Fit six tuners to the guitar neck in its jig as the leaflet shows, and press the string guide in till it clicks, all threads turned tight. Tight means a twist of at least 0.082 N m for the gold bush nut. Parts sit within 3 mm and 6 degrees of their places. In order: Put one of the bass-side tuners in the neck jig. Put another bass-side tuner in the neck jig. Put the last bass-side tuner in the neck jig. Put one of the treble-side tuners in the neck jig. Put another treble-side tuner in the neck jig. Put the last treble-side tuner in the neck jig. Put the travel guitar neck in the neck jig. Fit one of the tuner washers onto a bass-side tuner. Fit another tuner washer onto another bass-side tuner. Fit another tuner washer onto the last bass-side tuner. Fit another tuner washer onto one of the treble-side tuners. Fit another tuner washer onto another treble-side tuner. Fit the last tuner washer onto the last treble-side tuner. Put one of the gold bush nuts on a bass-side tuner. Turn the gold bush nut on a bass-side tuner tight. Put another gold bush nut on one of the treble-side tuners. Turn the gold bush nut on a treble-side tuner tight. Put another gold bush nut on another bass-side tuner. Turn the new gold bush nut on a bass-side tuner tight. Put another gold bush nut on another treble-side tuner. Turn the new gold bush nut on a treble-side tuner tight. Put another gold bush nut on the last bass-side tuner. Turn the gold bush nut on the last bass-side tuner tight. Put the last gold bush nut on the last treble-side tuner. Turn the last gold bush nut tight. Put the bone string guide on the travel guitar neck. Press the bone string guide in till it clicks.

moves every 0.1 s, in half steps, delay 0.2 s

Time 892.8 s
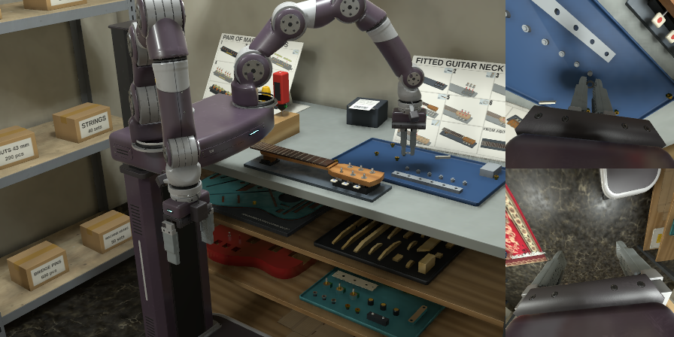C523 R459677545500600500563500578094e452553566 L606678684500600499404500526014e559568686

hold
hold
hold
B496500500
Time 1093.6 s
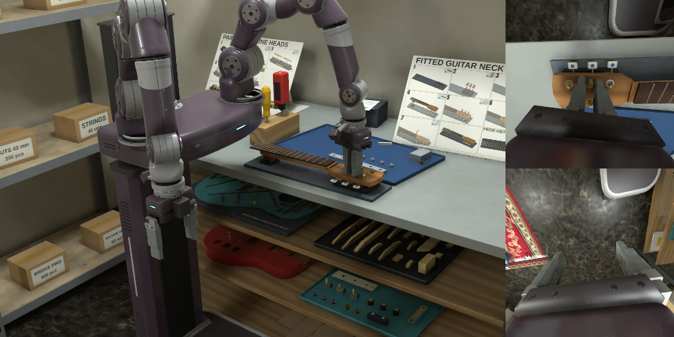C523 R450677551500600500563500578094e443553572 L561682654499600500423500563018e536561667

L500498500500386500500
L498498501500410500500
L499498503499456498500
L499498503499488498500
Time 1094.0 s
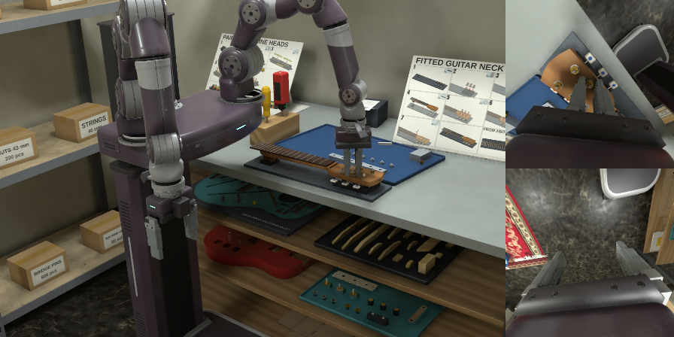C523 R450677551500600500563500578094e443553572 L561682654500600500401500485018e536561667

hold
hold
L500500500500502500489
hold
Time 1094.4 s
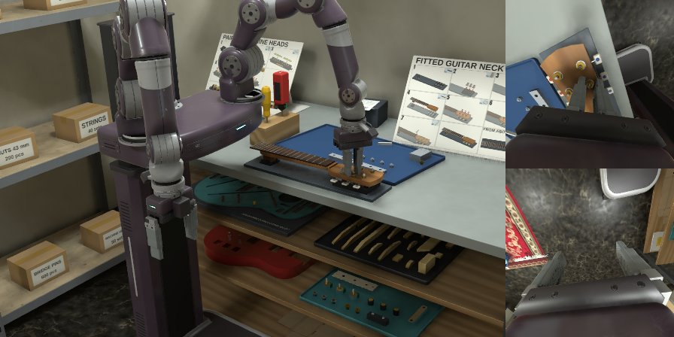C523 R450677551500600500563500578094e443553572 L561682654500600500404500474018e536561667

hold
hold
L498500501500526500500
L498500501500572500500
L499500503500604500500
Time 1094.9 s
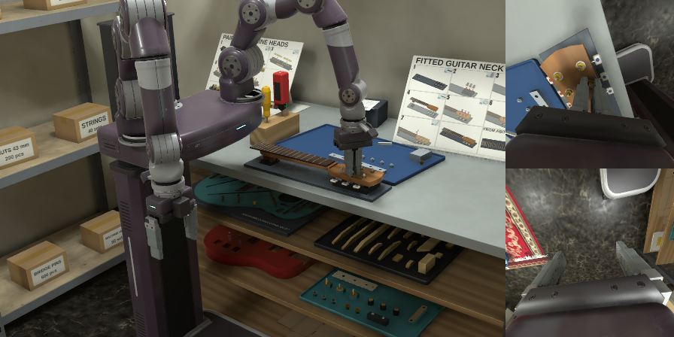C523 R450677551500600500563500578094e443553572 L561682654500600500403500476011e536561667

L499500503500614500500
L498500501500616500500
L498500501502616499500
L499500503502616499500
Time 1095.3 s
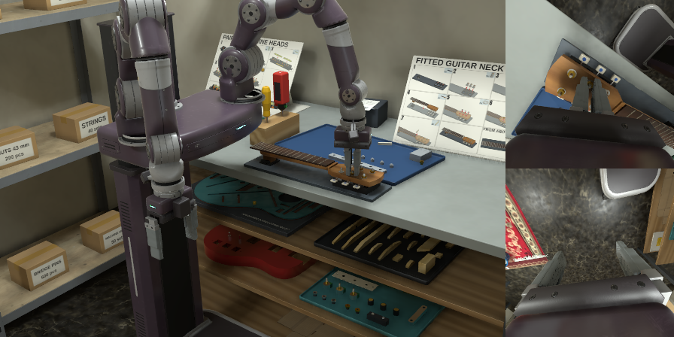C523 R450677551500600500563500578094e443553572 L561682654500600500414500550011e536561667

L499500503500616500500
L498500501500614500500
L498500501502616499500
L499500503502616499500
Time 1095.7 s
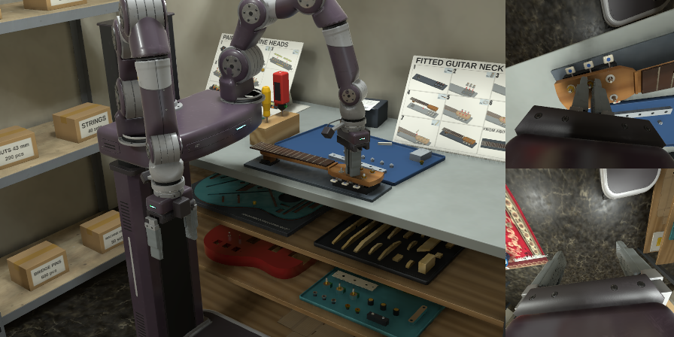C523 R450677551500600500563500578094e443553572 L561682654500600499483501598011e536561667

L499500503502616499500
L499500503502616499500
L499500503502616499500
L499500503502618499500
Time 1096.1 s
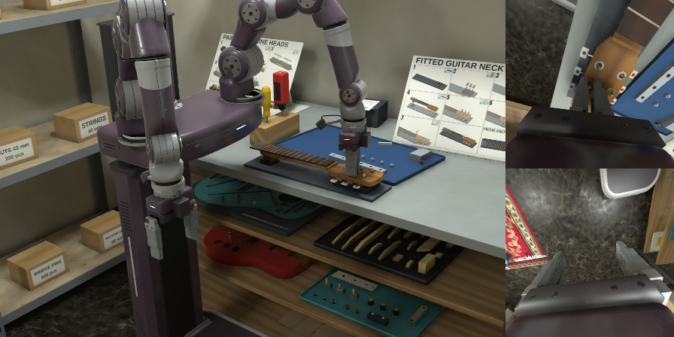C523 R450677551500600500563500578094e443553572 L561682654500600499564500577011e536561667

L499500503502616499500
L499500503502616499500
L499500503502616499500
L499500503502616499500
